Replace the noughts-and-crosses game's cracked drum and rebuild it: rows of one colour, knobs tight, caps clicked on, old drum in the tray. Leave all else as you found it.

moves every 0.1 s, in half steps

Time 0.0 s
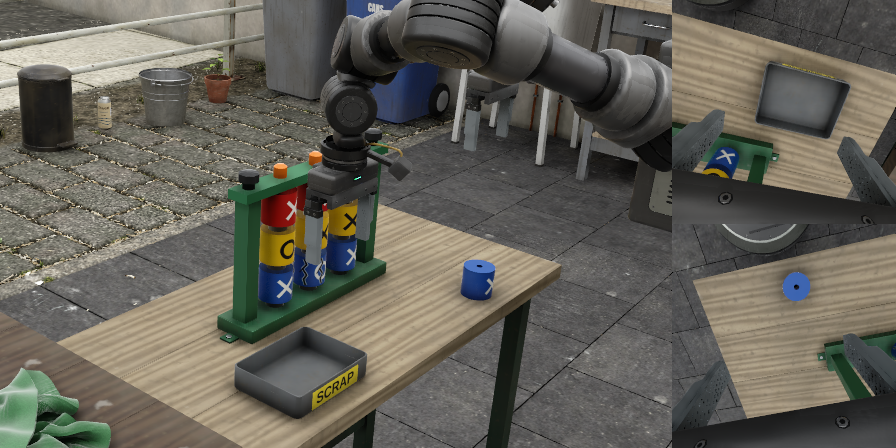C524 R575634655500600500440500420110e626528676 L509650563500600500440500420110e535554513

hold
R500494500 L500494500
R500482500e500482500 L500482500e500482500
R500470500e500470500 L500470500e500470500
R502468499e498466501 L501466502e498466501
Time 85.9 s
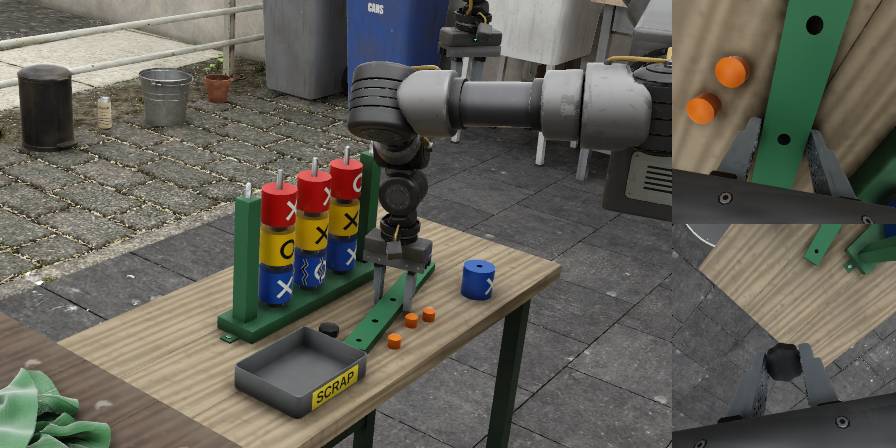C524 R568625693500600500406500465029e614530729 L537703623500600500408500539051e522597576

hold
hold
hold
L501490498
L501474498
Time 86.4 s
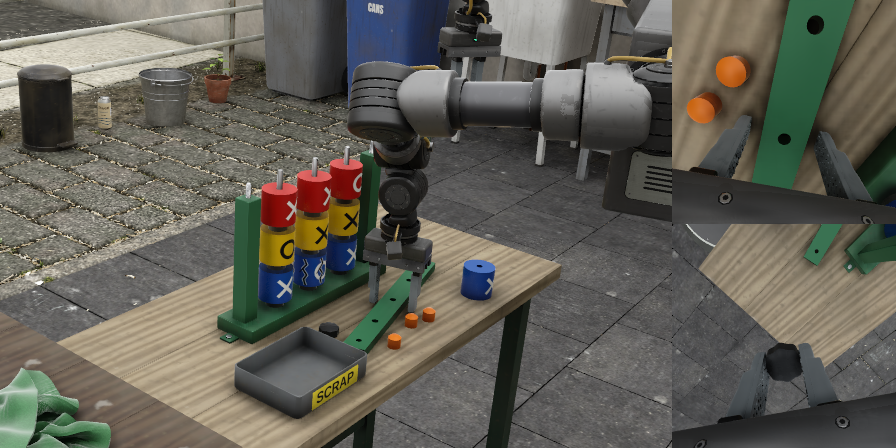C524 R568625693500600500406500465029e614530729 L537702623500600500408500539062e522597576

L497450497495516504500
L490428495486546508500
L481418491478574517500
L473420487474588524500e530406564
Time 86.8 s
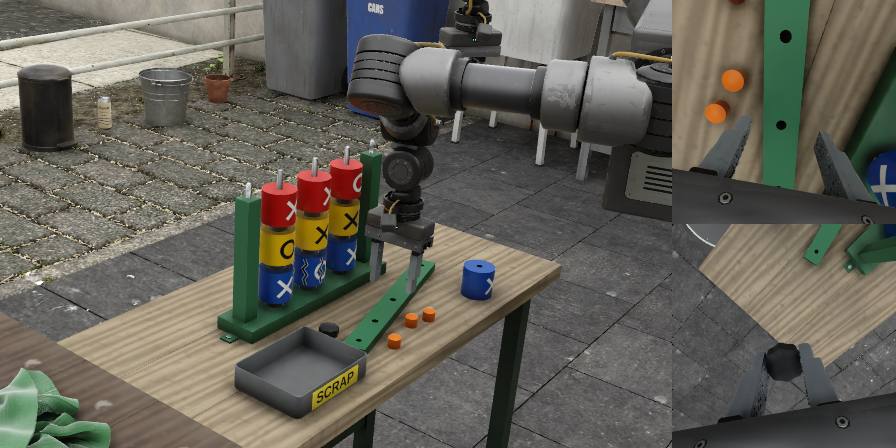C524 R568625693500600500406500465029e614530729 L535691622494600494420499560062e523586580

L466424485474594531500
L462426486477594534500
L459428487482590537511
L455430490489584539500
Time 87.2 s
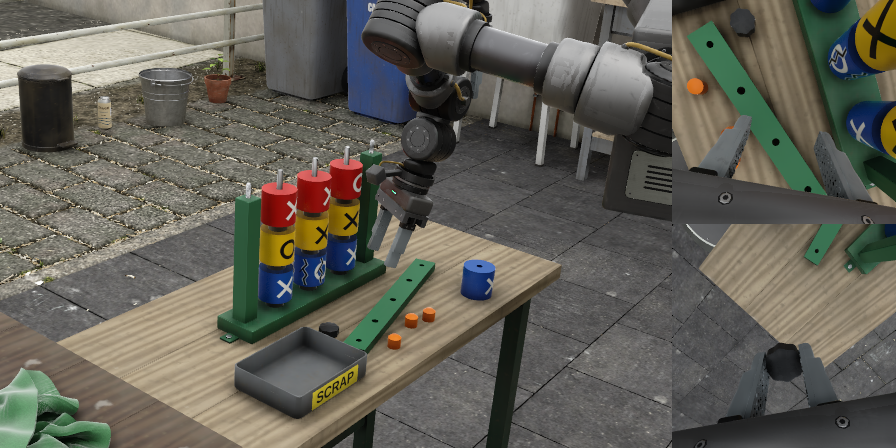C524 R568625693500600500406500465029e614530729 L529676620467594490470499595062e528570588

L453430491495578541500
L457430494499572540500e506442484
L455430495504568541500e497448468
L453430497509562539500e487460448
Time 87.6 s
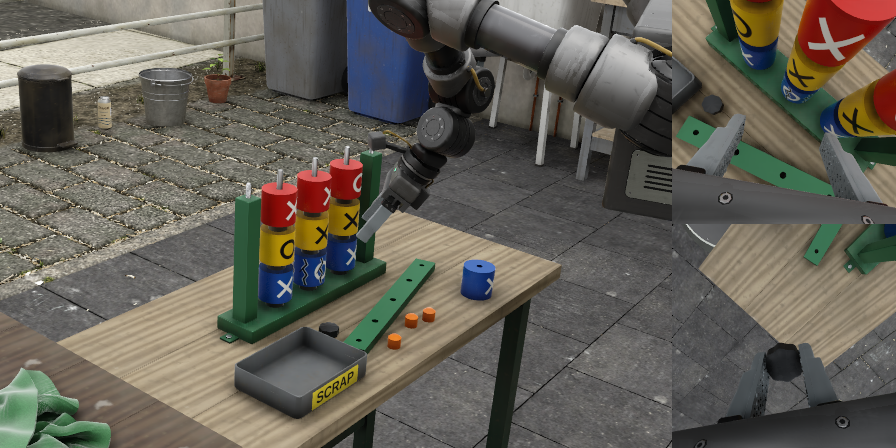C524 R568624693500600500406500465029e614530729 L520663618444582511519500598073e530559585

L453436504513556536500e466488414
L453444510516550533500e444528367
L451456517517544528500e432572320
L444472523516534525500
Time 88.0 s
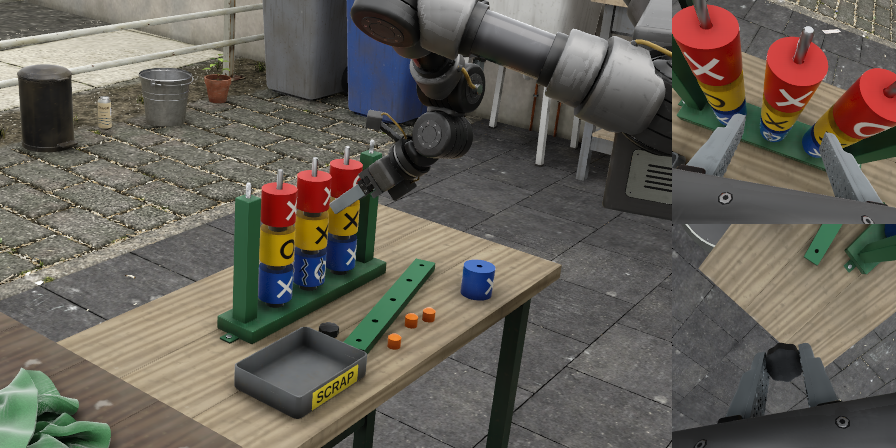C524 R569625693500600500406500465029e614530729 L511652620436566539552500586073e521562563

L438486529512526519500
L439500539508516512500
L444508542
L463510536
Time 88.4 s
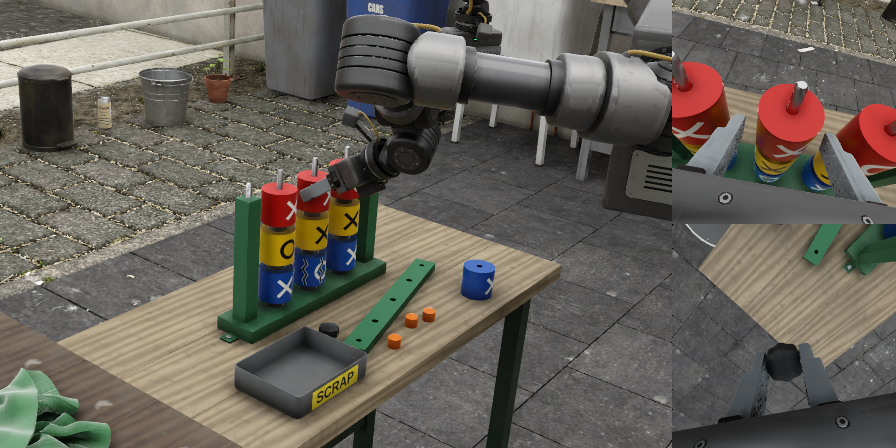C524 R568624693500600500406500465029e614530729 L500651626435558550561501579073e517576541

L478508523502500499472
L491504511
hold
L501502502
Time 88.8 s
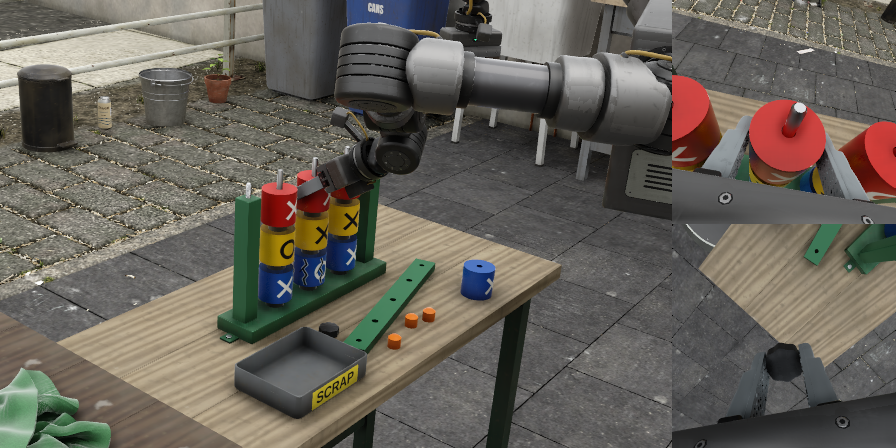C524 R568625693500600500406500465029e614530729 L496652629435558550561500579058e517577542

hold
hold
hold
hold
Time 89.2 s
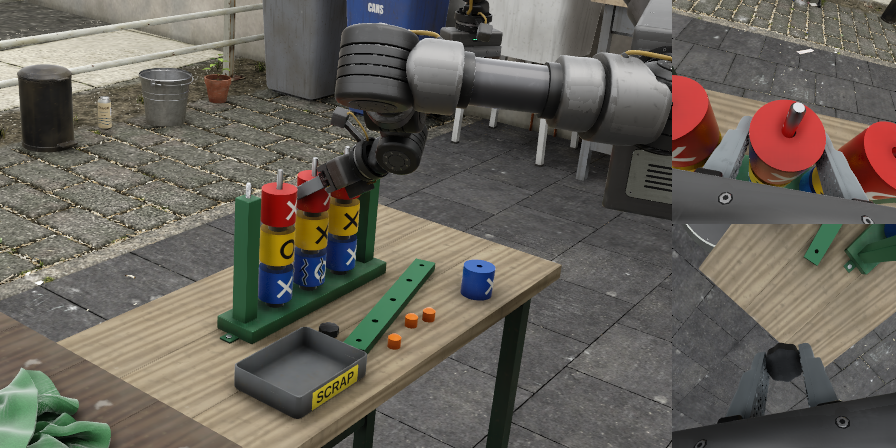C524 R568625693500600500406500465029e614530729 L496652629435558550561501579057e517578542

L500486500
L500466500
L499430502e508442500
L502404501e513418502
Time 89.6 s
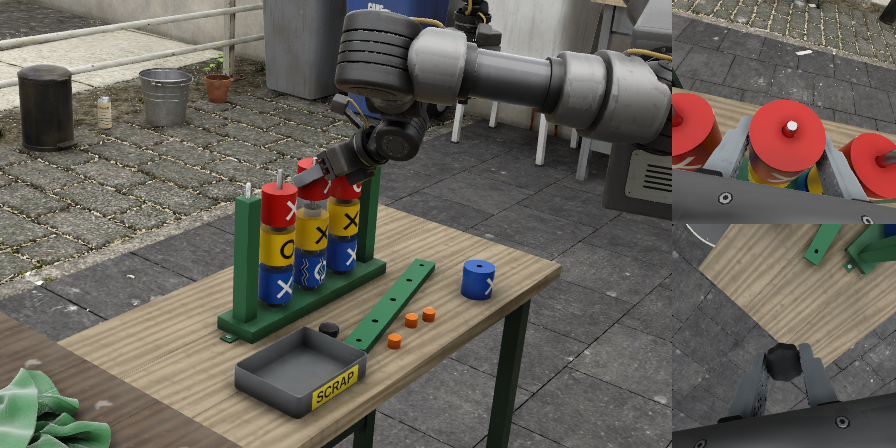C524 R568625693500600500406500465029e614530729 L496644629436558550562500579057e517573542

L502392501e518408503
L501400498e520416496
L500420485500500500500e518434478
L497440463e515454454
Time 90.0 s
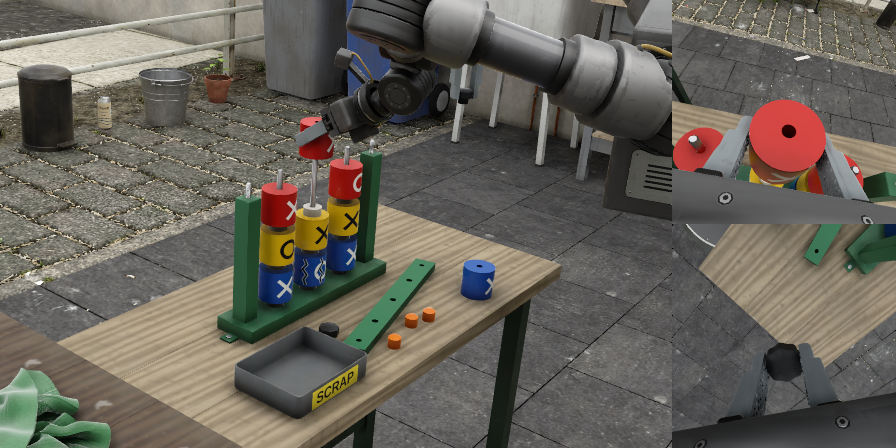C524 R568625693500600500406500465029e614530729 L497627627436558550562500579057e520557541

L494472429e510488416
L491498400e510520380
L489524380e516548356
L489536378e525566346
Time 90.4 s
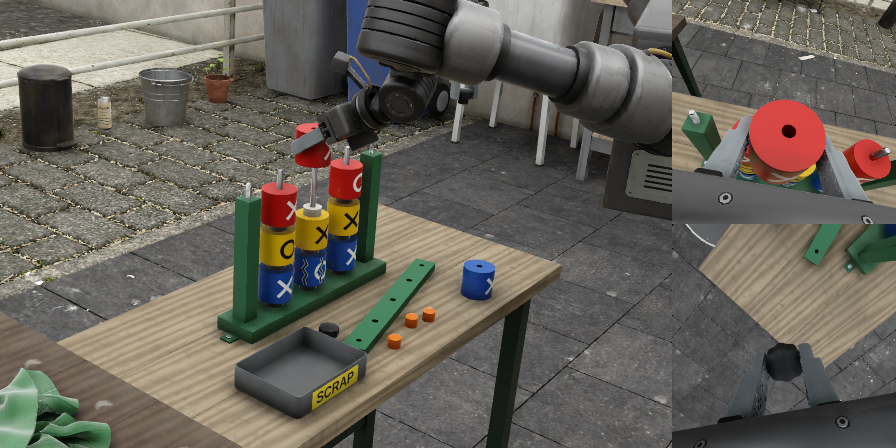C524 R568625693500600500406500465029e614530729 L495627609436558550562500579057e523559521

L489546380e538578347
L489548384e552584351
L487556387e568586357
L482558389e576576371
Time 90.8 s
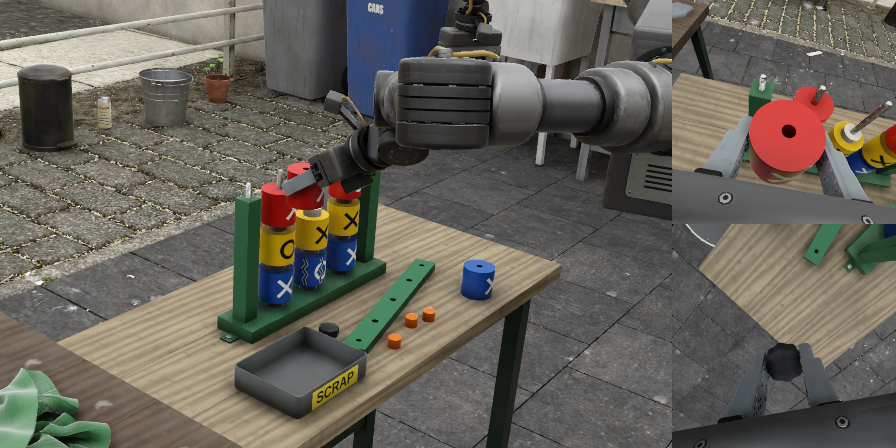C524 R568625693500600500406500465029e614530729 L493637587436558550561500579057e532574493

L479564394
L478568396
L475574401
L472576404
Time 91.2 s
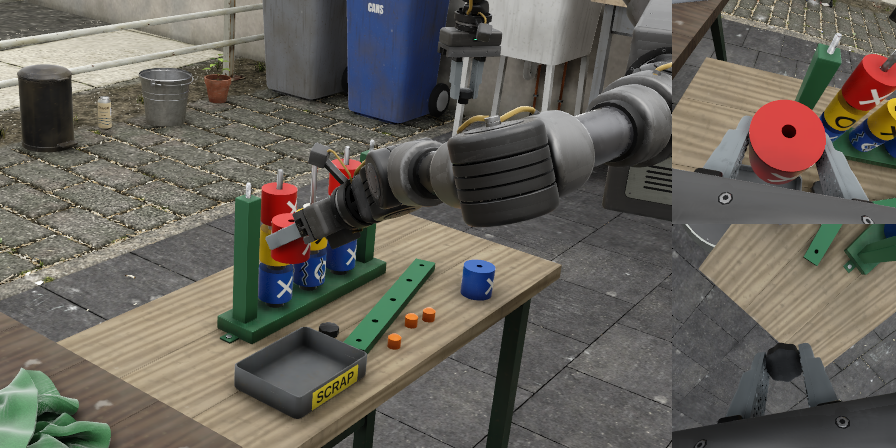C524 R568625693500600500406500465029e614530729 L489651567436558550561500579057e547586475

L469578411
L467582412
L466586414
L465588418e507518496
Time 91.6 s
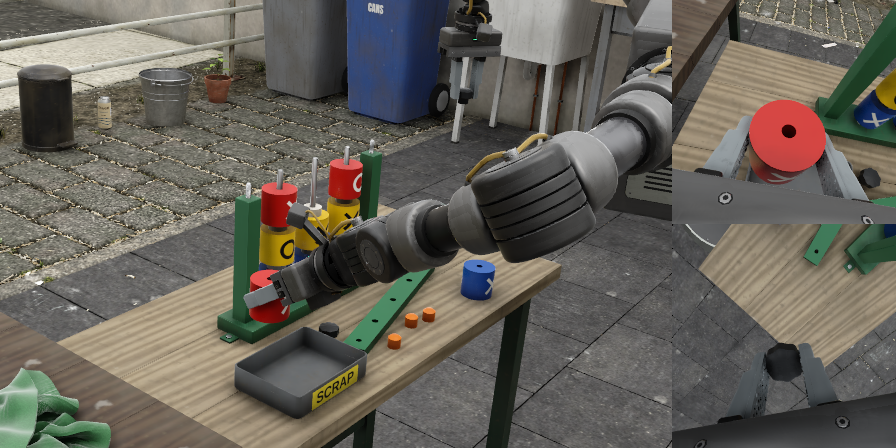C524 R568625693500600500406500465029e614530729 L483664552436558550562500579057e554592469

L464590421e492520509
L464590421e486526515
L465592425e491540513
L469590430e487546519
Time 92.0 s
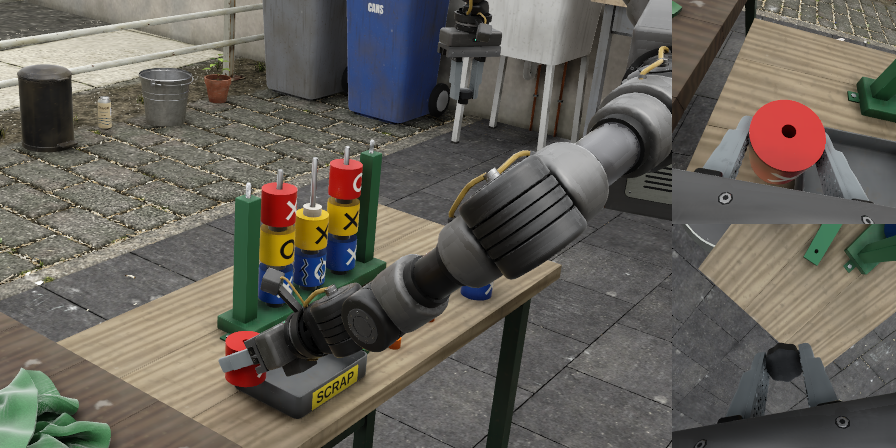C524 R568625693500600500406500465029e614530729 L476684536436558551562500579057e553597471

L478580446
L486564467
L494544487
L499528496
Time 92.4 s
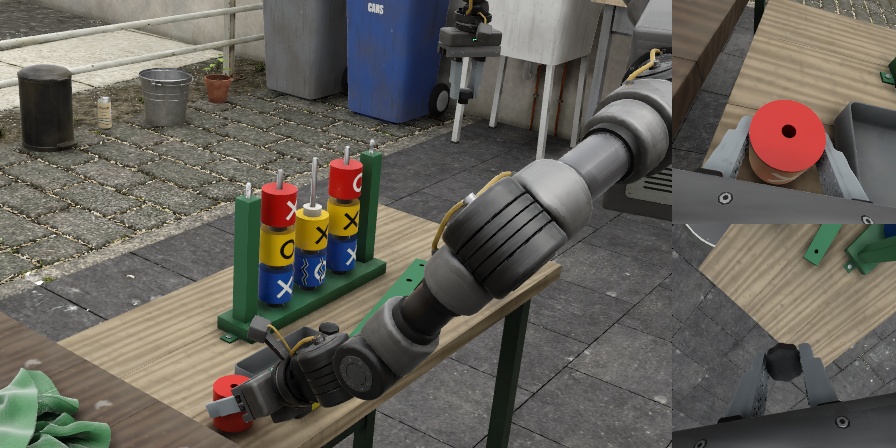C524 R568625693500600500406500465029e614530729 L473696530436558550562500579057e550604475

hold
L500502500
hold
hold
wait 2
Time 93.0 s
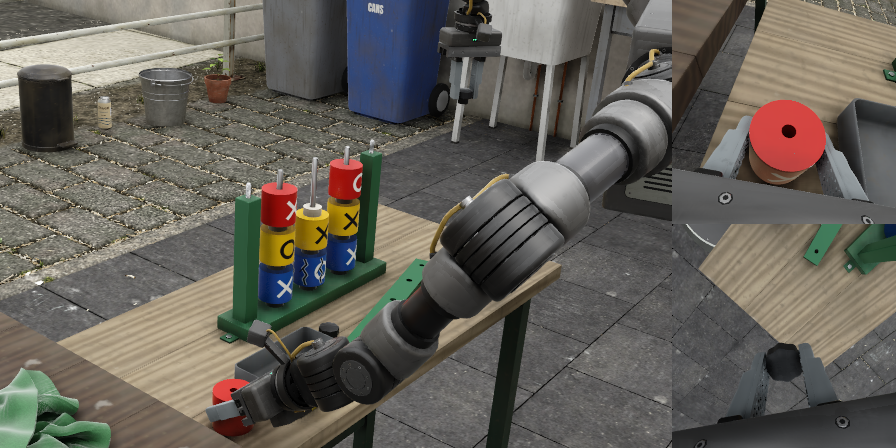C524 R568625693500600500406500465029e614530729 L473697530436558550562500579057e549605476

L500500500500500500516
hold
hold
L502500501
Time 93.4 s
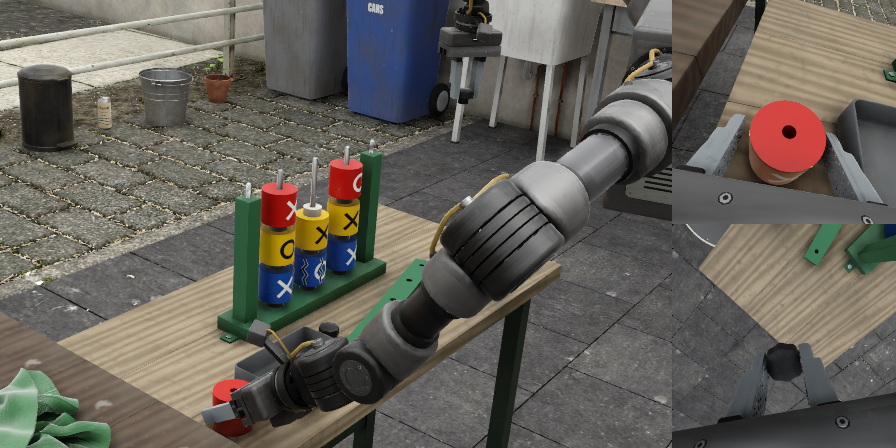C524 R568625693500600500406500465029e614530729 L473697530436558550562500579073e549605476

L504498499
L508488493
L519474486
L534450480
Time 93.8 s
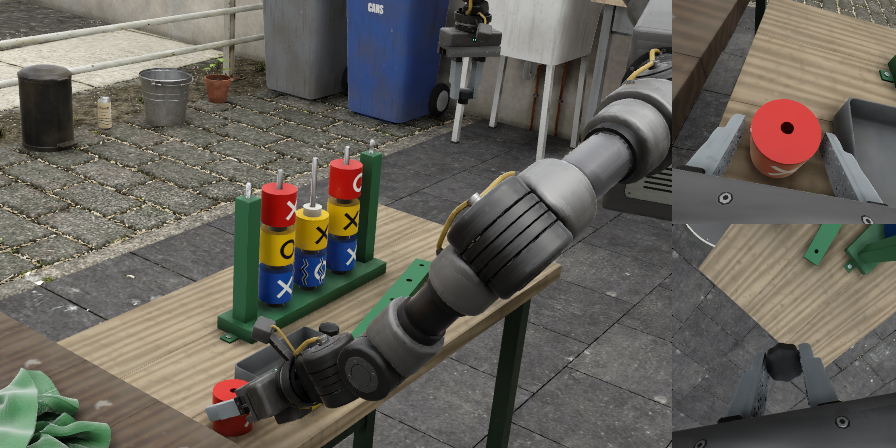C524 R568625693500600500406500465029e614530729 L475694528436558550562500579073e551604474

L550432479
L559420503
L565420535
L560430570
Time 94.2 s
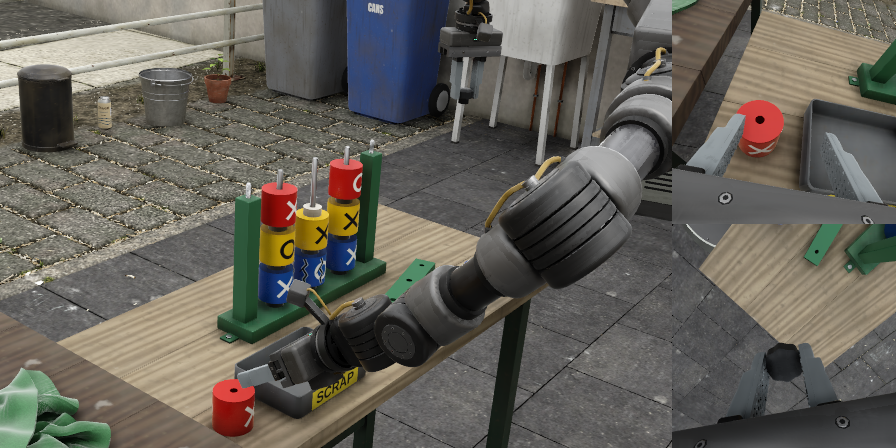C524 R568624693500600500406500465029e614530729 L486679530435558550561500579073e561595464

L553440587500500500479
L544452600
L540456605
L539462611e451504533
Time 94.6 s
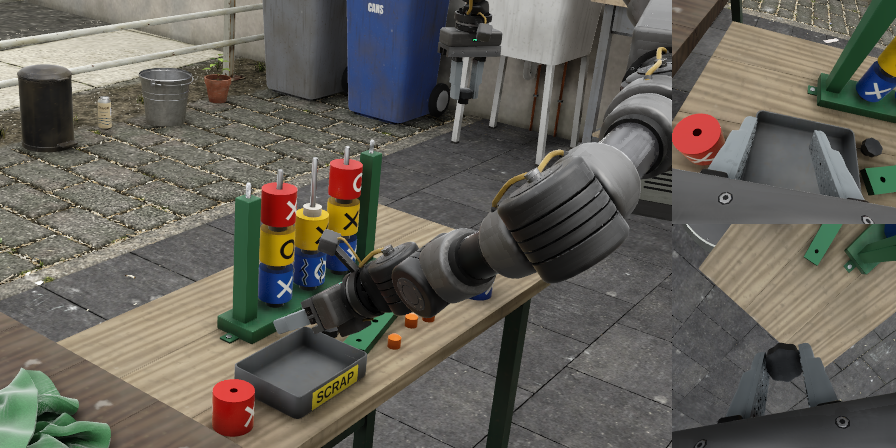C524 R568625693500600500406500465029e614530729 L495670549435558550561500579052e561594464

L535464613
L534470615
L530472616
L530474616
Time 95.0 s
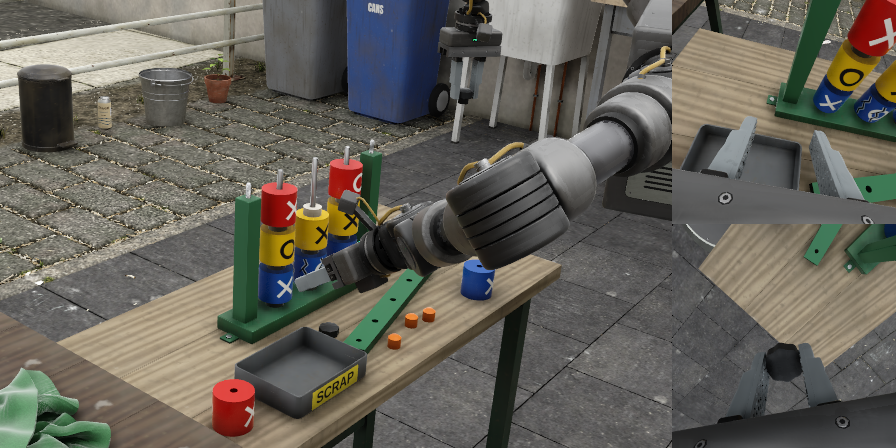C524 R568625693500600500406500465029e614530729 L501664571435558550561500579052e549596474

L528472617
L528474615e416500598
L524476616e412486620
L521478619e410468639
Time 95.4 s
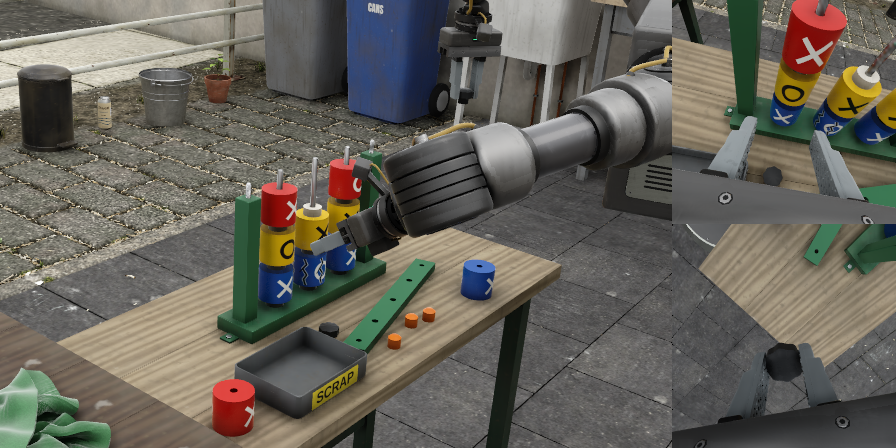C524 R568625693500600500406500465029e614530729 L505659593435558550561500579052e533597492

L519480622e412446666
L512482619e424424687
L503484614e446424691
L485494598e470450651
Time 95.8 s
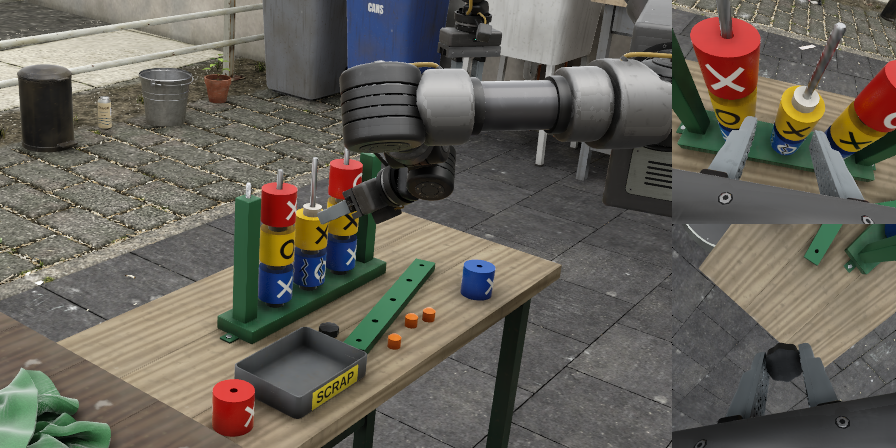C524 R568625693500600500406500465029e613529729 L507656616435557550562500579052e518585525

L469504580e488482600
L456514557e494502552
L454518541e498510528
L464514525
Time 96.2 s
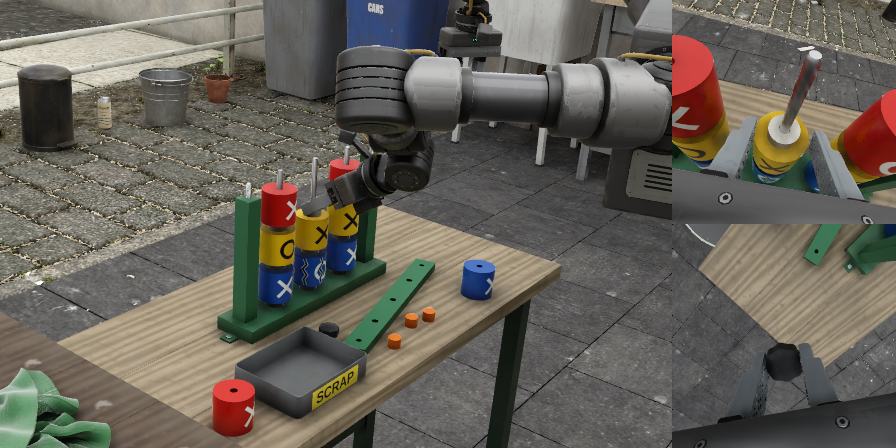C524 R568625693500600500406500465029e614530729 L499659627435558550561500579052e516584539

L480508516502502499466
L492502509
L497500503500500500500
hold
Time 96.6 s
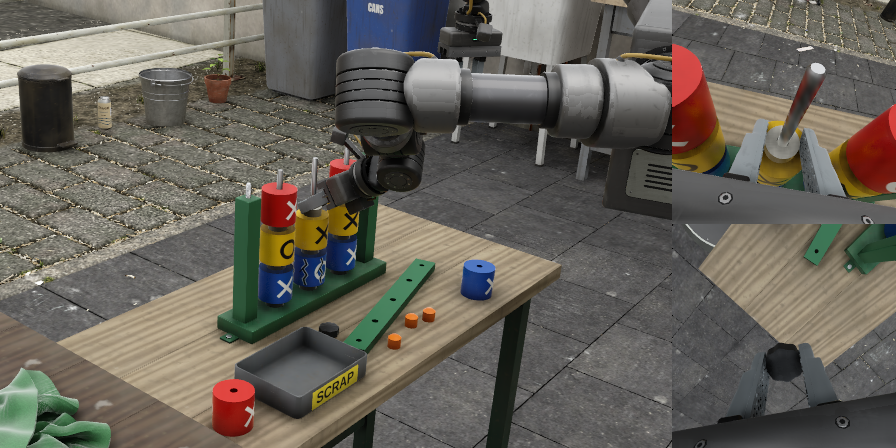C524 R568625693500600500406500465029e614530729 L497659628436558550562500579031e516585539

L500500500
hold
hold
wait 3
L500488500
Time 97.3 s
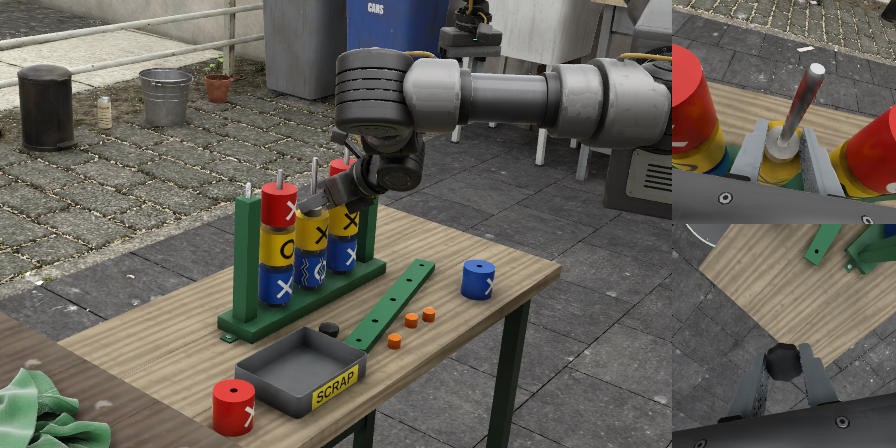C524 R568625693500600500406500465029e614530729 L497659628435558550561500579031e516585540

L500474500
L500448500
L500430500
L500412500e507424508
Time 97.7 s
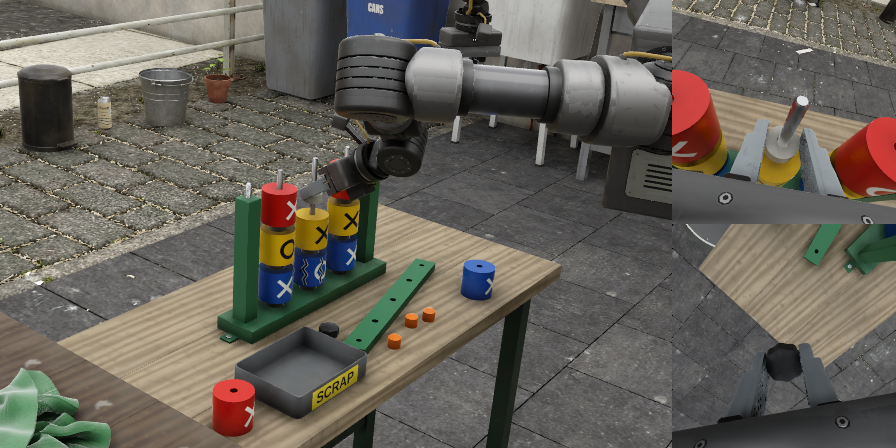C524 R568625693500600500406500465029e614530729 L497651628436557550562500579031e517579540

L500408500e510416512
L500412500e513418509
L499422498
L497442482
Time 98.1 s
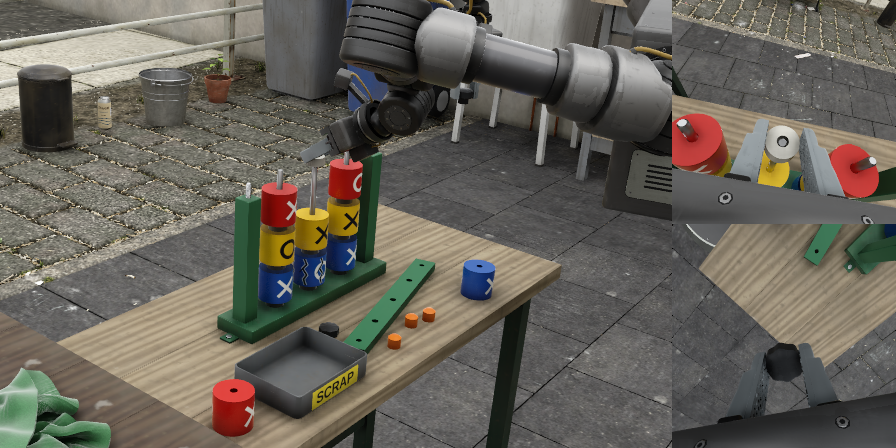C524 R568625693500600500406500465029e614530729 L497634628436558550561500579031e519564541

L491462461
L480490427
L475514401
L472534385e521558352
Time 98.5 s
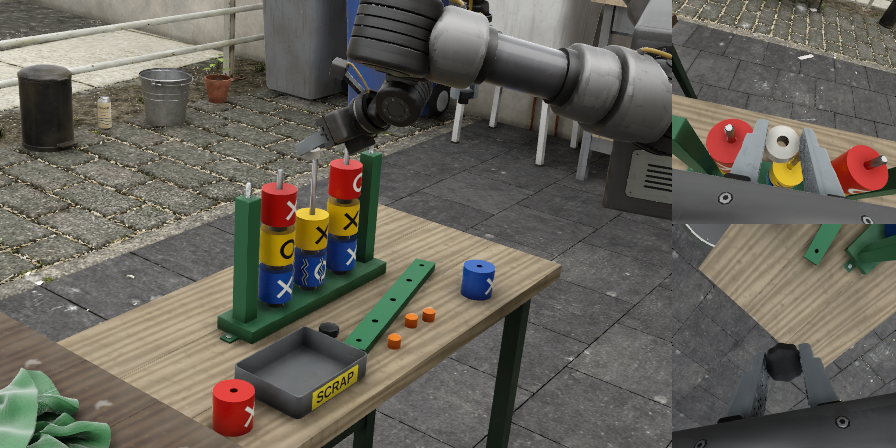C524 R568625693500600500406500465029e614530729 L494631617436558550561500579031e521564526

L472542383e533566350
L472548385e546572353
L473550387e555570363
L473552389
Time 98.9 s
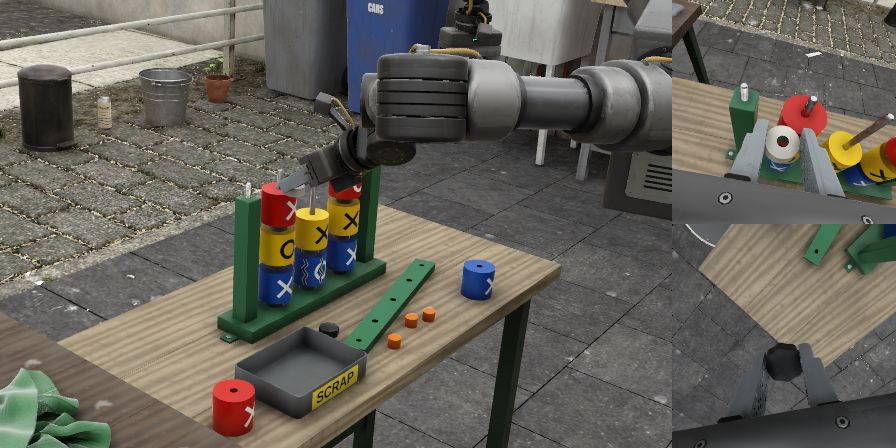C524 R568625693500600500406500465029e614530729 L489640595436558550561500579031e529577498

L473552389
L473556389
L471556390
L473558389
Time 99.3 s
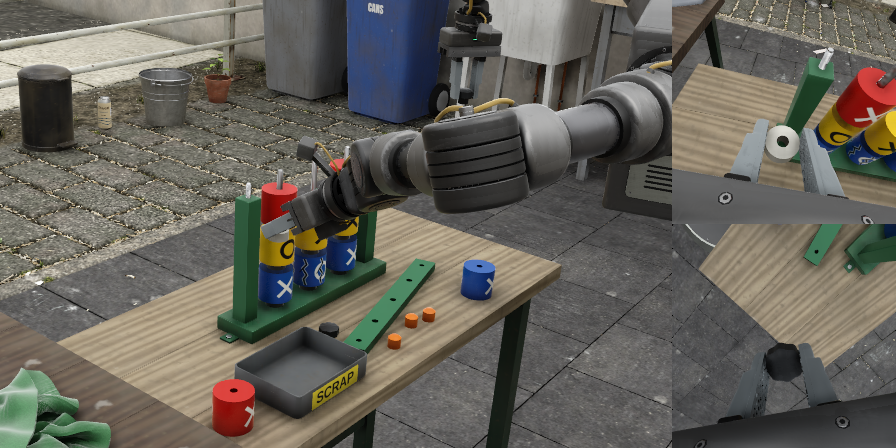C524 R568625693500600500406500465029e614530729 L484650573436558550561500579031e542587479

L474558391
L474560393
L473562395e542510465
L474566393e532512476
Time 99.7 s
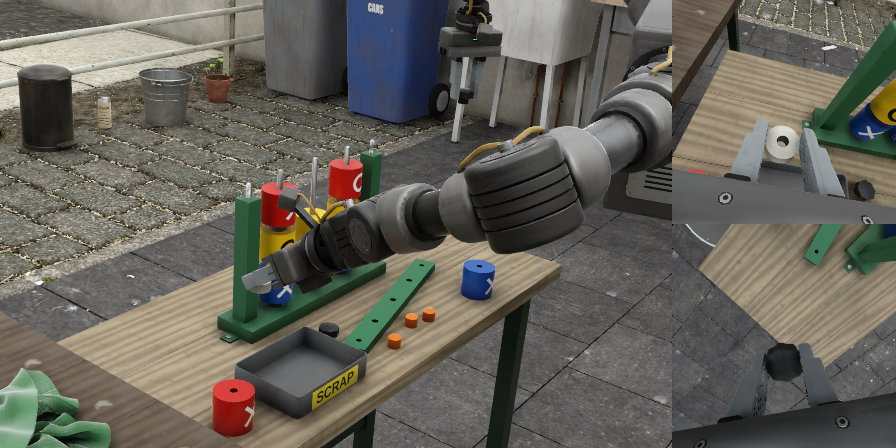C524 R568625693500600500406500465029e614530729 L479661553436558550562500579031e553591470

L475570395e524512482
L477576402e512516492
L478578411
L484574438
